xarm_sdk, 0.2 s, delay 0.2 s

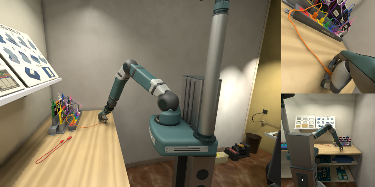R 500 -439 -5, -4 -10 -99, 78 -62 2, 7, tips 17 30 105, 18 63 107, 6 43 73. Base. Camera 251 696 501, -6 -98 -20, -100 6 3
arm.set_servo_cartesian([500.4, -439.3, -5.0, 178.6, 5.9, 51.6])
arm.set_gripper_position(66)
arm.move_thumb(17.3, 30.4, 105.3)
arm.move_index(17.9, 62.6, 106.6)
arm.move_middle(6.2, 43.2, 73.1)
base.move(0.0, 0.0, 0.0)

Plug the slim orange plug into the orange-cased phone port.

arm.set_servo_cartesian([499.6, -438.8, -7.4, 178.5, 5.8, 51.6])
arm.set_gripper_position(15)
arm.move_thumb(18.2, 35.1, 104.5)
arm.move_index(19.0, 59.2, 106.5)
arm.move_middle(6.2, 43.2, 70.8)
